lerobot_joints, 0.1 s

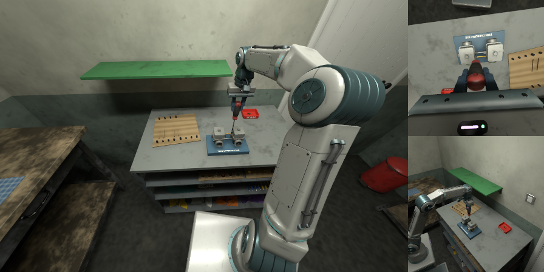R joints 14 23 32 82 -12 78 9, 576 76 289, 2 0 -100, -16 99 0, 31. Torso joints 509. Camera 3 161 671, 69 9 -72, 13 -99 0
{"j1.pos": 14.3, "j2.pos": 23.0, "j3.pos": 31.8, "j4.pos": 82.0, "j5.pos": -12.4, "j6.pos": 77.5, "j7.pos": 8.5, "grip.pos": 28, "t1.pos": 508.6}

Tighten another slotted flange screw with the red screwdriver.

{"j1.pos": 14.7, "j2.pos": 22.9, "j3.pos": 32.5, "j4.pos": 81.7, "j5.pos": -12.5, "j6.pos": 78.1, "j7.pos": 5.1, "grip.pos": 21, "t1.pos": 508.5}
